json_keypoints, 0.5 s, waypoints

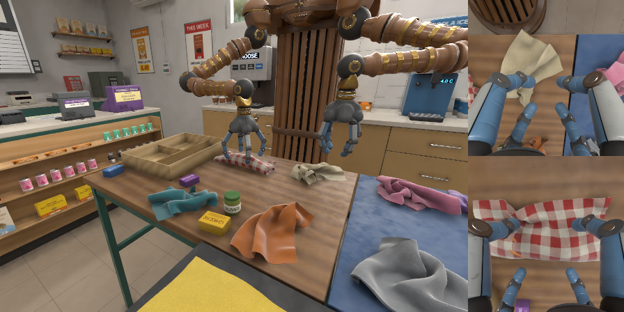R 487 -72 57, 0 0 -100, 73 68 -1, 129, tips 0 -75 179, 74 0 179, 0 74 179, -74 0 179. L 421 296 129, 0 0 -100, -71 71 0, 60, tips 0 40 179, 40 0 179, 0 -39 179, -40 0 179. Base. Camera 1256 401 391, -77 -53 -36, -56 83 -2
{"right": {"points": [487.1, -71.5, 177.4, 432.1, -122.9, 57.9, 541.1, -21.0, 57.0], "thumb": [0.0, -74.8, 179.4], "index": [74.3, -0.1, 179.1], "middle": [0.1, 74.0, 179.2], "ring": [-73.9, 0.2, 179.1]}, "left": {"points": [421.2, 296.9, 248.6, 392.5, 324.7, 128.6, 448.8, 268.2, 128.5], "thumb": [0.0, 40.0, 179.0], "index": [39.9, 0.0, 178.8], "middle": [0.0, -39.3, 178.9], "ring": [-39.8, 0.2, 179.4]}, "base": [0.0, 0.0, 0.000]}

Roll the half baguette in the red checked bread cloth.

{"right": {"points": [486.1, -72.3, 148.1, 431.1, -122.9, 28.0, 540.9, -21.1, 28.2], "thumb": [0.0, -75.0, 179.4], "middle": [0.1, 74.4, 179.3], "ring": [-74.3, 0.2, 179.2]}, "left": {"points": [421.1, 296.8, 248.5, 392.5, 324.6, 128.6, 448.6, 268.4, 128.5], "thumb": [0.0, 39.4, 179.0], "index": [40.0, 0.0, 178.8], "middle": [0.0, -39.0, 178.9], "ring": [-39.1, 0.2, 179.3]}, "base": [-0.1, 0.2, 0.000]}
